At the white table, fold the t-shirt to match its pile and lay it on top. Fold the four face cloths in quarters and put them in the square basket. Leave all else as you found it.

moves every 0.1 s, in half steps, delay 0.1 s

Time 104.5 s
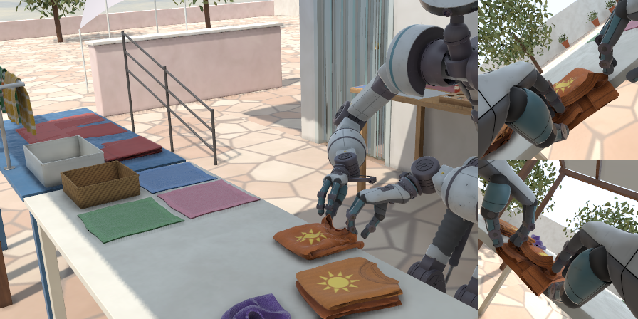C518 R560678667469570436469429437022t521537653i530579655m506579654e607641829 L578678630458590488587544524022t522463653i530421655m506420655e693644549

R471470540498466501500
R472472538500466500500
R471472534498466501500
R474474530499468498500
R477474527501470497500e476486499
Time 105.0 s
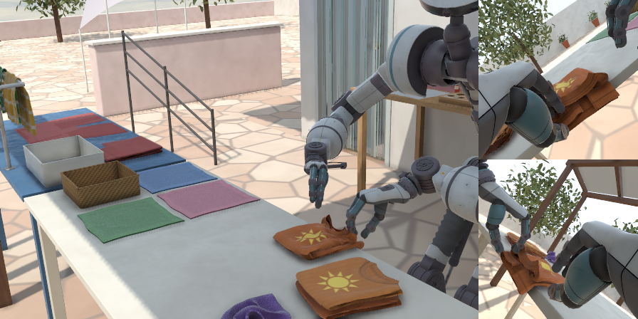C518 R553669677493570429492428431022t521537653i530579655m506579654e606633833 L578678630458590488587544524022t522463653i530421655m506420655e693644549

R476474525502470499500e468484496
R477474523503470501500
R478472520503472501500
R480476519504472498500
R481478517504472500500
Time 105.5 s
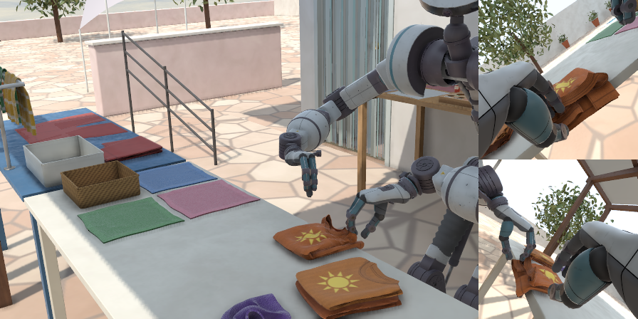C518 R548663683510571431510430429022t521537653i530579655m506579654e596628832 L578678630458590488587544524022t522463653i530421655m506420655e693644549

R480476515504474500500
R482476514504476500500
R486478512507478501500
R488482512507480501500
R487482510505480502500
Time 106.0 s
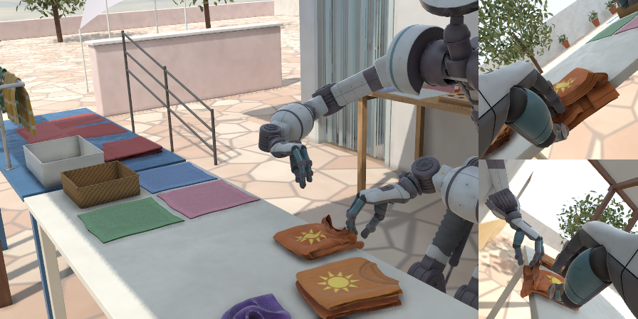C518 R544657687524575438526434430022t521537653i530579655m506579654e584622828 L578678630458590488587544524022t522463653i530421655m506420655e693644549

R488484507505482502500
R492486506504486500500
hold
hold
hold
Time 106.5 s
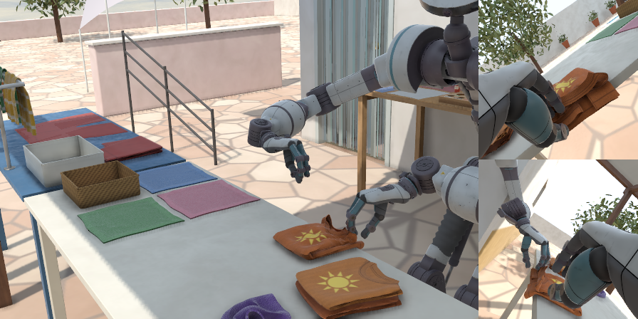C518 R543655689529576443533436431022t521537653i530579655m506579654e580622825 L578678630458590488587544524022t522463653i530421655m506420655e693644549

L495492504500498500500
L490486508499496503500
L486480514499496503500
L484478518499496503500
L482476518499494503500
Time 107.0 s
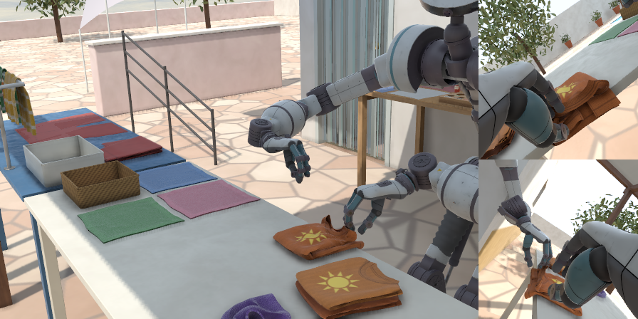C518 R543655689529576443533436431022t521537653i530579655m506579654e580622825 L575673633456589486585546526022t522463653i530421655m506420655e688647552

L480478519499494503500e456516520
L480478519499494503500e455514521
L480478519498492501500e455518523
L484482518498494501500e462516522
L486486514500494500500
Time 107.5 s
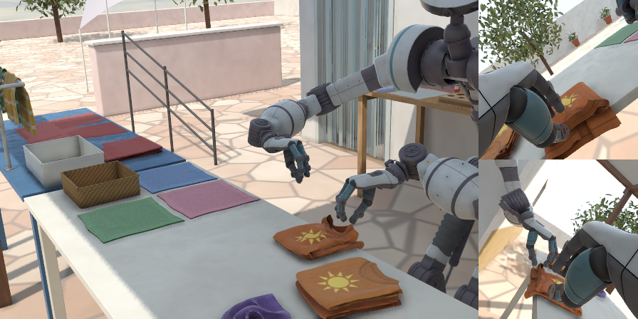C518 R543655689529576443533436431022t521537653i530579655m506579654e580622825 L570668638456588483583547531022t522463653i530421655m506420655e677652558

L492492508
hold
hold
hold
hold
B500497500
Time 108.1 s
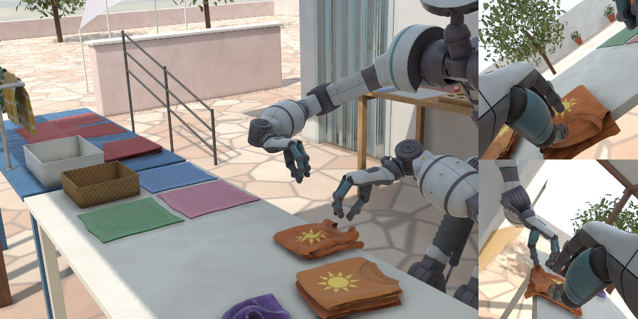C518 R543655689529576443533436431022t521537653i530579655m506579654e580622825 L569667639457588483582547532022t522463653i530421655m506420655e675653559

B500492500
R498500501 B500485500
B500479500
B500474500
B500470501
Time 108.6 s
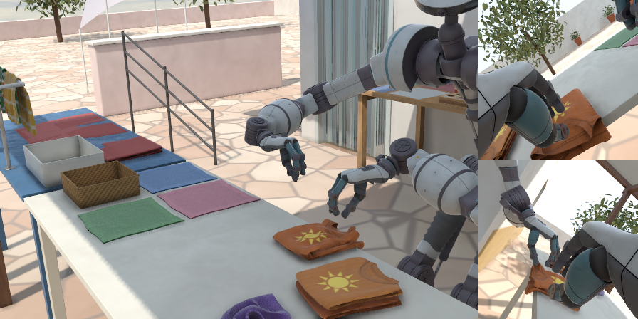C518 R538655696529577443533436431022t521537653i530579655m506579654e575622832 L565667646457588483582547532022t522463653i530421655m506420655e670653567

B500467501
B500466501
B500466500
B500466500
B500468500
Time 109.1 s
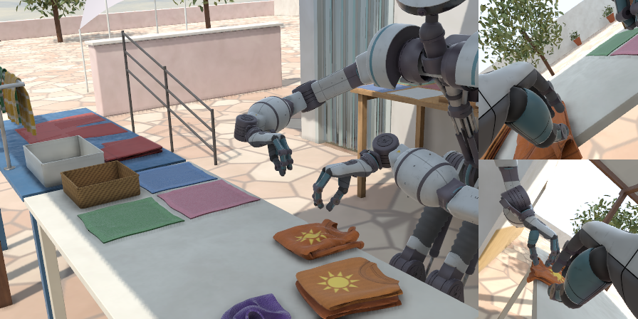C518 R528655712529576443534436431022t521537653i530579655m506579654e565622848 L555667662457588483582547532022t522463653i530421655m506420655e661653582

B500472501
B500477501
B500482500
B500488500
L501500497 B500494500
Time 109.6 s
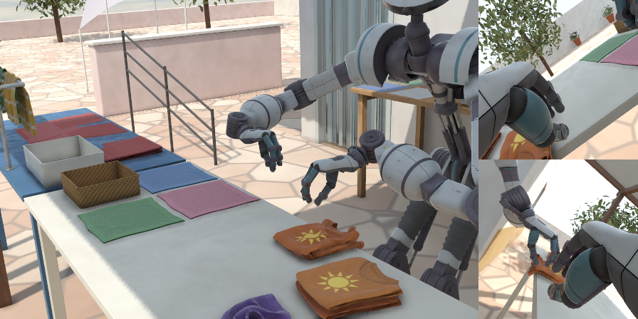C518 R522655722530576443534435431022t521537653i530579655m506579654e559622858 L549667672457588482582547532022t522463653i530421655m506420655e655653592

B499497501
B498495503
B495491507
B493485511
B491480514
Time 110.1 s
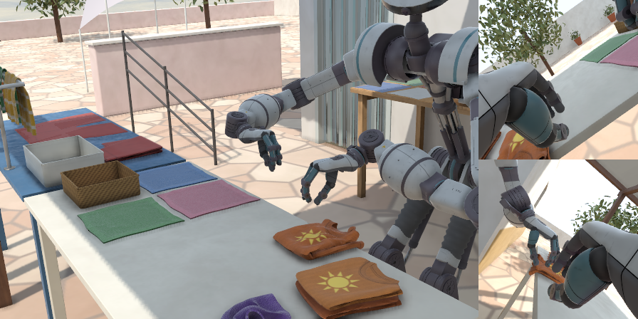C518 R522655723531577443535436432022t521537653i530579655m506579654e556622860 L550667673457588482582547534022t522463653i530421655m506420655e658653597

B489476516
B488473519
B487469521
B485467523
B484465525
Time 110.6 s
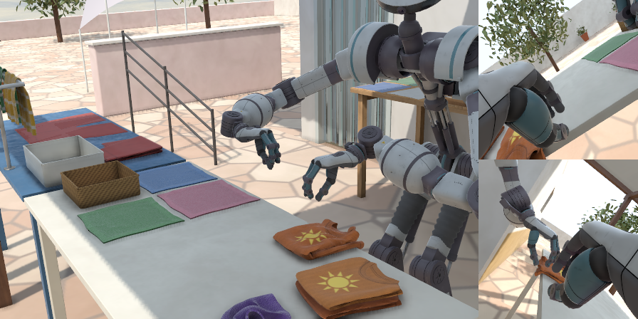C518 R521655729535577446540436435022t521537653i530579655m506579654e545622868 L552667682459588479579547540022t522463653i530421655m506420655e665653613

B484463526
B484462526
B484463526
B484463526
B484464525
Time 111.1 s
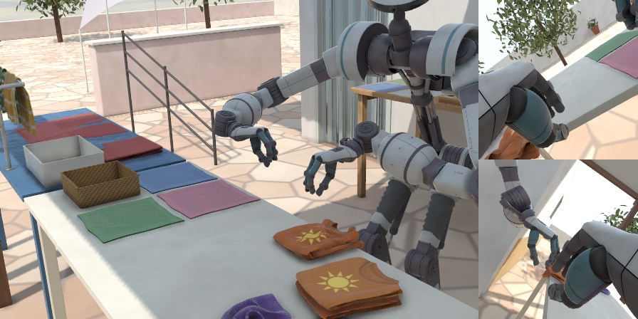C518 R518655737540576449546436439022t521537653i530579655m506579654e528622878 L555667693461588475575547548022t522463653i530421655m506420655e674653635

B485466524
B486468522
B487471520
B488475518
B490479515
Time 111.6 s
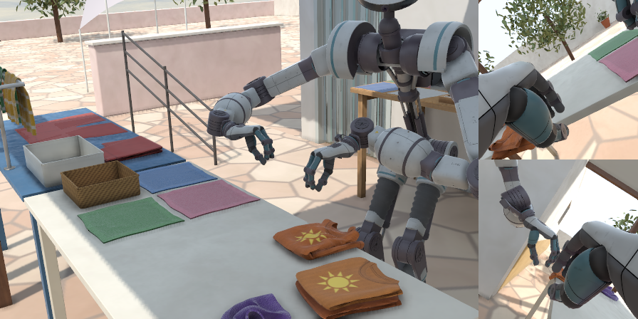C518 R516655743544576453551435443022t521537653i530579655m506579654e514622884 L556667703463588471570547554022t522463653i530421655m506420655e679653655

B492483512
B494487509
B496491506
hold
hold
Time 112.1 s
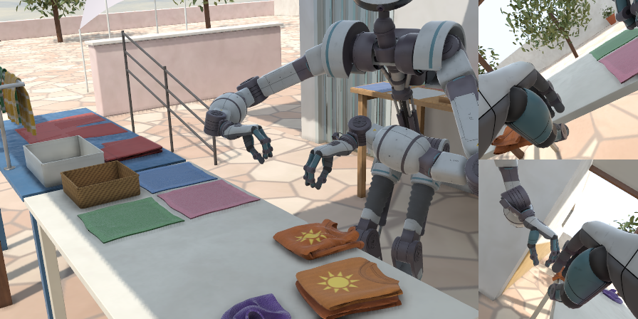C518 R515655746545576454553435445022t521537653i530579655m506579654e509622886 L556667706464588470569547556022t522463653i530421655m506420655e680653662

hold
hold
hold
hold
R502504495500508500500t500497500i500504500m500503500 L508504484499502503500t500503500i500497500m500497500
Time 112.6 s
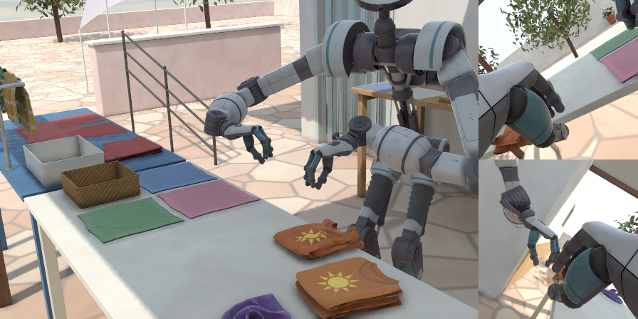C518 R515655745545576454552435444022t521536653i530579655m506580654e509622886 L556667705464588470569547555022t522463653i530420655m506420655e680653662

R508508488500514500500t500493500i500507500m500507500 L517508467497502503500t500507500i500494500m500494500
R513508484498518501500t500491500i500510500m500509500 L523510456496502506500t500510500i500491500m500491500
R514508481498522501500t500489500i500511500m500510500 L524510453494504507500t500511500i500490500m500490500e564466482
R515512479497524499500t500489500i500511500m500511500 L526512448494504507500t500511500i500489500m500489500e568460480
R515514474497526499500t500489500i500511500m500511500 L525514446495504509500t500511500i500489500m500489500e572462485
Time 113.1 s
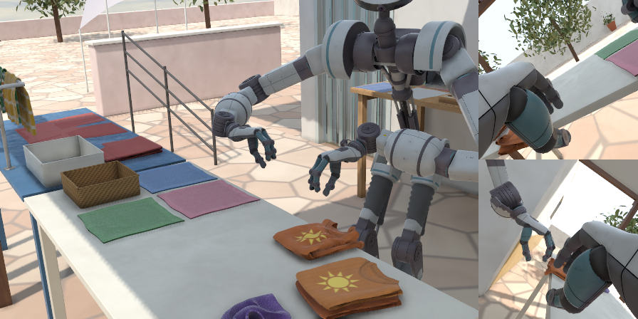C518 R517657740537576446542435437049t521524653i530593655m506593654e512621891 L561670694459585468568552552048t522476653i530408655m506407655e696645657

R520516470497528499500t500489500i500510500m500511500 L526516444495504509500t500511500i500489500m500489500e573462489
R523516467498528501500t500489500i500510500m500511500 L529514440495504509500t500511500i500489500m500489500e570460492
R526518463496530502500t500489500i500510500m500511500 L530514438495504509500t500511500i500489500m500490500e570460497
R529518460496530500500t500489500i500510500m500510500 L528516438493504509500t500511500i500490500m500490500e566460498
R534520458497532499500 L528516438493504509500e561460501
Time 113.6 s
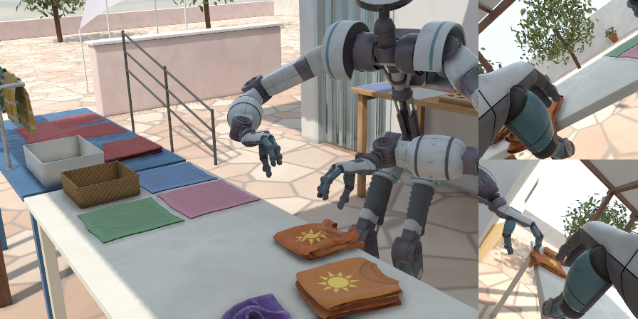C518 R523662731521575437524433429084t521506653i530610655m506610654e515624892 L568673677451579465565561546083t521494654i530390655m506390655e715634656

R539520453497532499500 L530518438495502509500e557464502
R536516457496528502500t500499500 L526516448496502506500
R531512465496522502500 L520512459498502505500
R527510471496518502500e468486464 L517508467498502505500
R530514468497518499500e482514462 L516510465495502504500
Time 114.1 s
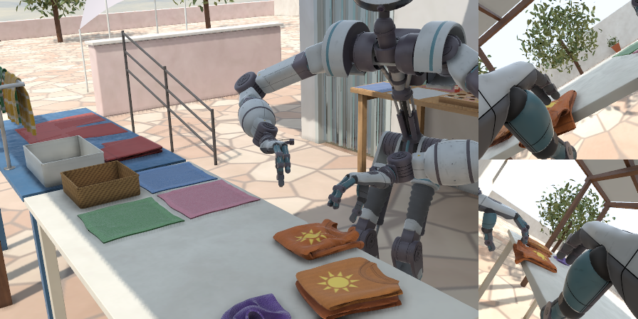C518 R531666720506573432506432427090t521502653i530613655m506613654e506618884 L574677664445575463562566542090t521498653i530387655m506387655e727627656

R544518456497526499500e491548447 L522514454496502506500
R555522440496532502500e504584431 L528516443495504509500
R561528433496532502500e521610420 L529520440495504509500
R562526431496532502500e538622415 L524516444497502508500
R558524430496528502500e553620413 L517512452496502506500
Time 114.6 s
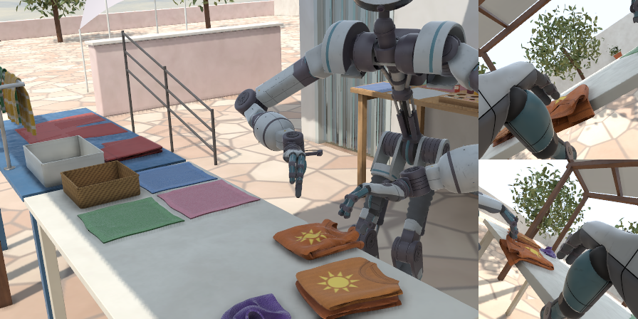C518 R546673703485571431484429431090t521502653i530613655m506613654e509641866 L581681648439568461558573537090t521498653i530387655m506387655e735622658

R551524431494524502500e560612414 L510512461496502506500
R545522431494520502500e563600417 L506512467498500505500
R541522431494518502500e564588419 L505510470497498503500
R534518432494516502500e563574422 L500506470497498503500
R531518433494516502500e560564425 L497506473497500503500
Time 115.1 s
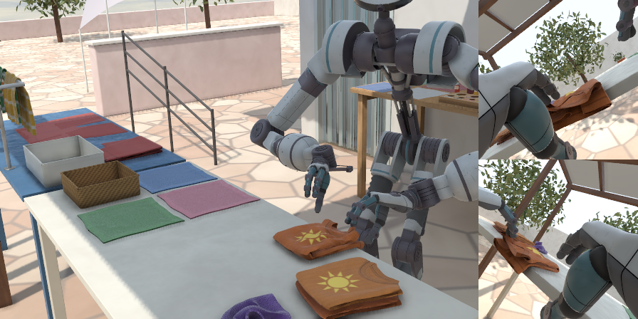C518 R556679684472567432474426438090t521503653i530613655m506613654e525667843 L582683640436565459555576535090t521498653i530387655m506387655e736622659

R525518435494514502500 L496506476497500503500
R521518435496512502500 L494506476499500503500
R519516438497510503500 L492506480499500503500
R517514441495508504500e540526440 L490504482499500503500
R514514446494506502500e531518446 L490502487499500503500
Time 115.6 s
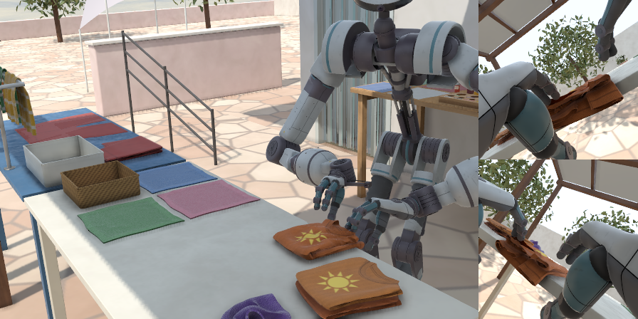C518 R561683668464564432470423443090t521503653i530613655m506613654e539678825 L580684634434562458553578533090t521498653i530387655m506387655e734623658

R511512450496504502500e527514450 L490500487
R509512455498504501500e525512457 L490502491
R508510462498502501500e520510464 L492500492
R504506479e511504480 L496500495
R501500493498500501500e504502494
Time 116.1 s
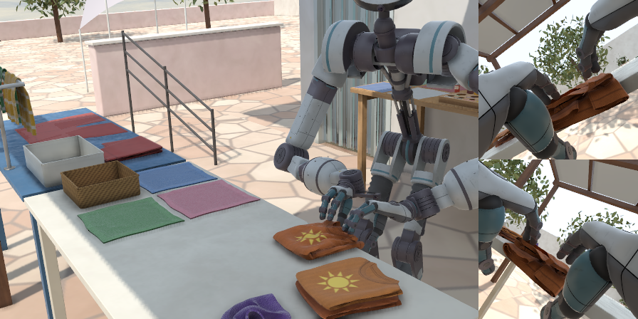C518 R563686657461562432470422446090t521503653i530613655m506613654e545681815 L578684632434562458552578533090t521498653i530387655m506387655e732624658

Re499500498
hold
hold
hold
R503496503t500497500i500503500m500503500 L502498504t500504500i500496500m500496500
R509492505t500494500i500507500m500507500 L506492508t500507500i500493500m500493500
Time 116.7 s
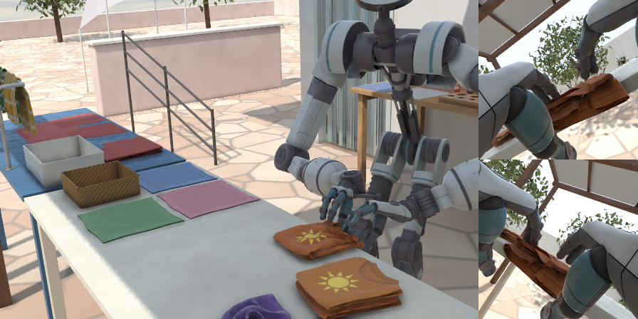C518 R563686657461561431470421447090t521502653i530613655m506613654e545681815 L578684632434562458552579533091t521498653i530387655m506387655e732624658

R512490508t500491500i500510500m500509500 L509488511t500510500i500490500m500490500
R514488507t500492500m500508500 L510488513
R514488507 L509488511
R509490505i500501500 L506492508
R499496498 L496498502
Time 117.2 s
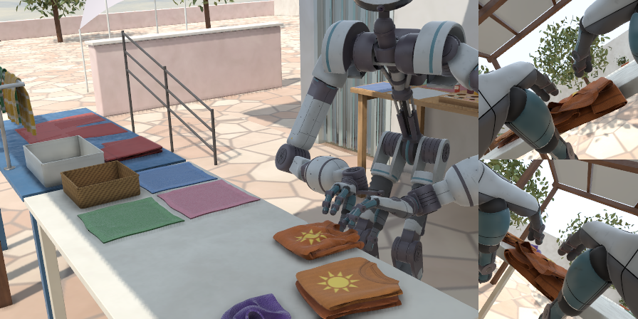C518 R567682659461562431470421447112t521491653i530624655m505624654e546682815 L580681635434562458552579533112t521509653i530376655m506376655e735622658

R491502489 L488502492e489502494
R485506485 L483506485e484504494
R483508481 L482508484e482508494
R480506478 L480506482
R479504476e490494480 L477504481
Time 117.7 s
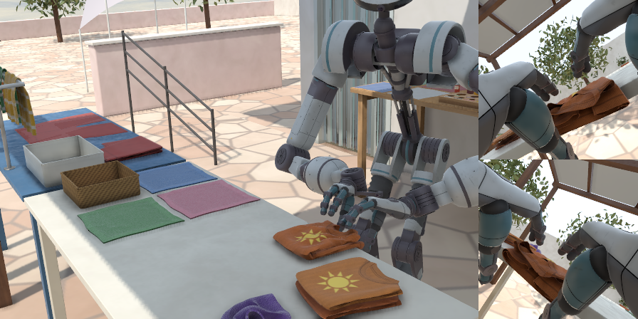C518 R563684655461562432470421446113t521491653i530624655m505624654e545681813 L576682632434562458552579533112t521509653i530376655m506376655e731624657

R478502472e489490479 L474504478
R477504471e493492477 L473506477
R477504471e493494479 L473504477
R478500474e492494482 L474500478
R477488481e488492486 L479488481498500501500
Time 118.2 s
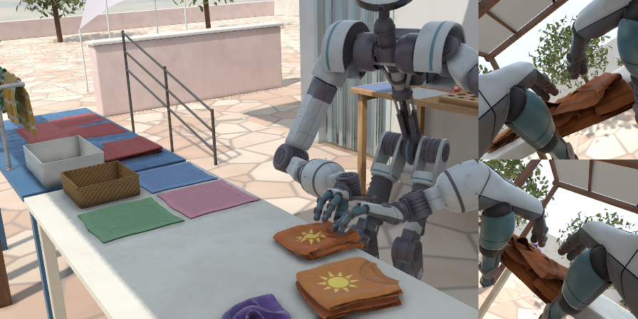C518 R557685648461562432470421446113t521491653i530624655m505624654e543679807 L569683626434562458552579533112t521509653i530376655m506376655e725627655

R480476489e485490489 L485476485
R490470496e488492492 L492468490
R497466499e491494493 L496464495
R500466500e491494493 L500466500
R500466500e491494493 L502468499
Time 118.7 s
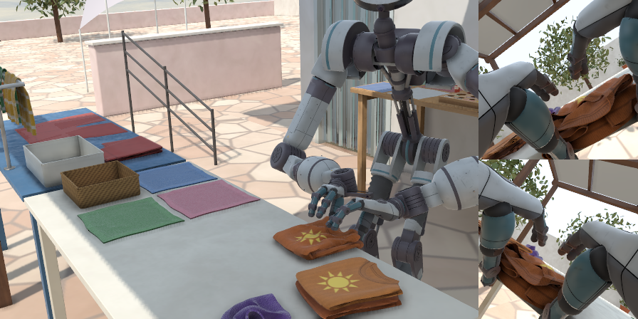C518 R554678646461562431470421446113t521491653i530624655m505624654e540677804 L566676623433561458552579533112t521509653i530376655m506376655e724624654

R500468500e492494492 L500470500
R500474500 L498472501
R500478500 L499476498
R499480498 L499480498
R499488498
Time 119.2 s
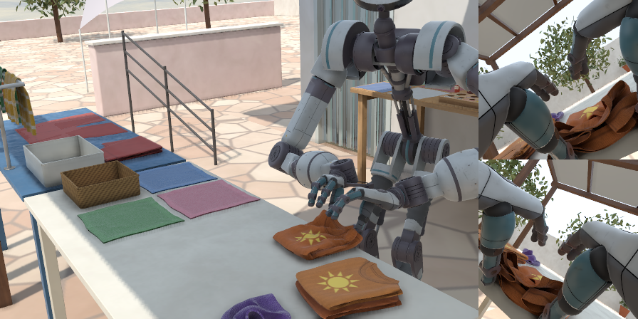C518 R554670646461562431470421446113t521491653i530624655m505624654e538676803 L566668623434562458552579533112t521509653i530376655m506376655e726621653

L500498500
R498500501 L500500500
hold
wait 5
R500502500t501502500i500498500m500498500 L500502500t500499500i500502500m500501500
R501504502t501505500i500495500m500495500 L500504500t500496500i500505500m500504500
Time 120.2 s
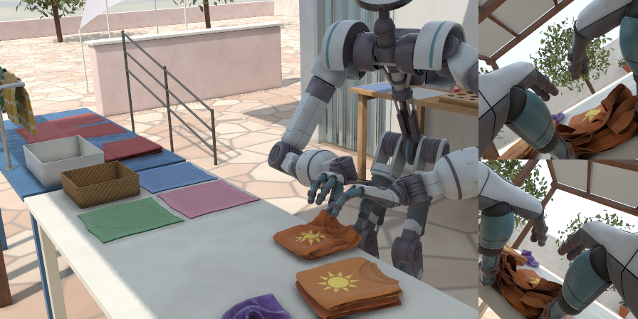C518 R553669646461562431470421446112t521492653i530624655m505624654e538676803 L566668623433562458552579533111t521508653i530377655m506376655e726621653

R501506502t500505500m500495500 L501506502
R499506503t500505500i500496500m500495500 L501506502t500496500i500504500m500504500
R499506503t500505500i500496500m500495500 L503506501t500496500i500504500m500504500
Rt500505500i500496500m500495500 L503506501t500496500i500504500m500504500
R501504502t500505500i500496500m500495500 Lt500496500i500504500m500505500
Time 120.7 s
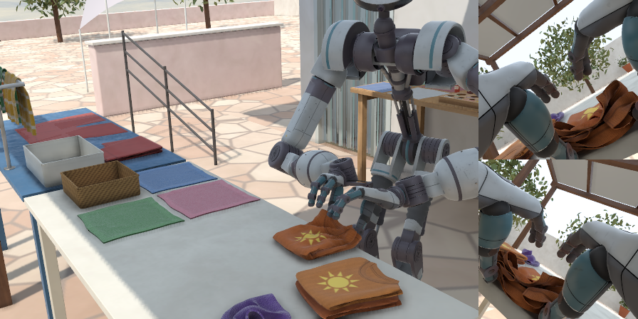C518 R553671646461562431470421447095t522501653i530616655m506616654e539676804 L567669623433561458552579533097t522501654i530384655m506383655e726622653

R501506502t500505500i500496500m500495500 L500504500t500496500i500504500m500505500
R501508502t500505500i500496500m500495500 L501506502t500496500i500504500m500505500
R498506501t500505500i500496500m500495500 L501506502t500497500i500504500m500505500
R498504501t500504500i500496500m500495500 L501506502t500497500i500504500m500505500
R501504502t500504500i500496500m500495500 L500504500t500497500i500504500m500505500
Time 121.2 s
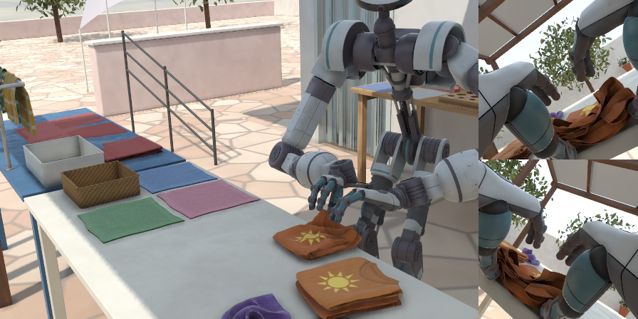C518 R553672647461561431470421447079t522508653i530609655m506607654e539677805 L567671624433562458552579533083t522495654i530391655m506392655e726622653

R501506502t500504500i500496500m500495500 L500504500t500497500i500504500m500505500
R501506502t500504500i500496500m500495500 L503504501t500497500i500504500m500505500
R499506503t500504500i500496500m500495500e494498502 L503506501t500497500i500505500m500505500
R499504503t500504500i500496500m500495500 L500506500t500497500i500505500m500505500
R498504501t500504500i500496500m500495500 L500506500t500496500i500505500m500505500
